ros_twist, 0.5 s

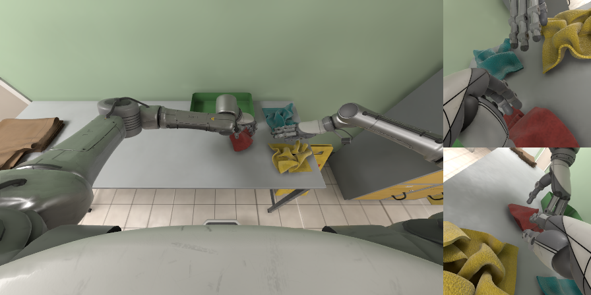R 526 -350 865, 1 12 -99, 21 97 12, 39, tips 30 105 101, 29 155 105, 5 166 110, -19 157 106. L 581 -117 863, -2 3 -100, -46 89 3, 66, tips 12 -10 134, 25 -91 135, 7 -92 135, -12 -93 132. Base. Head 0 57. Camera 126 -3 1454, 54 0 -84, 0 -100 0

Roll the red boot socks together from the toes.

right_twist: {linear: {x: 0.000, y: 0.000, z: 0.000}, angular: {x: 0.00, y: 0.00, z: 0.00}}
right_gripper: {position: 0.039}
right_thumb: {thumb_x: 0.000, thumb_y: 0.000, thumb_z: 0.000}
right_index: {index_x: 0.000, index_y: 0.000, index_z: 0.000}
right_middle: {middle_x: 0.000, middle_y: 0.000, middle_z: 0.000}
right_ring: {ring_x: 0.000, ring_y: 0.000, ring_z: 0.000}
left_twist: {linear: {x: -0.002, y: -0.009, z: 0.009}, angular: {x: -0.25, y: -0.13, z: 0.00}}
left_gripper: {position: 0.066}
left_thumb: {thumb_x: 0.000, thumb_y: 0.000, thumb_z: 0.000}
left_index: {index_x: 0.000, index_y: 0.000, index_z: 0.000}
left_middle: {middle_x: 0.000, middle_y: 0.000, middle_z: 0.000}
left_ring: {ring_x: 0.000, ring_y: 0.000, ring_z: 0.000}
cmd_vel: {linear: {x: 0.000, y: 0.000}, angular: {z: 0.000}}
head: {pan: 0.00, tilt: 0.00}
